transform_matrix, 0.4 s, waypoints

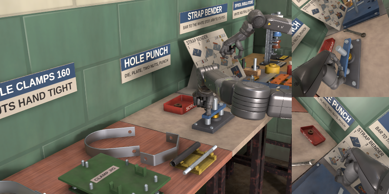R 530 -389 193, 0 0 -100, 100 0 0, 13, tips 17 27 106, 17 67 108, 6 44 74, -9 40 66, -21 39 59. L 553 7 57, 0 0 -100, -38 93 0, 5, tips 18 -32 107, 18 -60 108, 6 -44 65, -9 -40 58, -21 -40 53. Base. Camera 247 1334 606, 37 -87 -33, -92 -38 -4
right matrix: 0.001 1.000 0.000 0.530 1.000 -0.001 0.003 -0.389 0.003 0.000 -1.000 0.193; gripper: 0.013; thumb: 0.017 0.027 0.106; index: 0.017 0.067 0.108; middle: 0.006 0.044 0.074; ring: -0.009 0.040 0.066; little: -0.021 0.039 0.059
left matrix: -0.926 -0.379 -0.001 0.553 -0.379 0.926 0.001 0.007 0.001 0.001 -1.000 0.057; gripper: 0.005; thumb: 0.018 -0.032 0.107; index: 0.018 -0.060 0.108; middle: 0.006 -0.044 0.065; ring: -0.009 -0.040 0.058; little: -0.021 -0.040 0.053
base: 0.000 0.000 0.000

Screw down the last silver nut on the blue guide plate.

right matrix: 0.001 1.000 0.000 0.529 1.000 -0.001 0.003 -0.390 0.003 0.000 -1.000 0.193; gripper: 0.012; middle: 0.006 0.044 0.073; ring: -0.009 0.040 0.065
left matrix: -0.615 -0.789 -0.004 0.553 -0.789 0.615 0.001 0.008 0.001 0.004 -1.000 0.057; gripper: 0.011; thumb: 0.017 -0.028 0.106; index: 0.017 -0.066 0.107; middle: 0.006 -0.044 0.068; ring: -0.009 -0.040 0.060; little: -0.021 -0.040 0.054
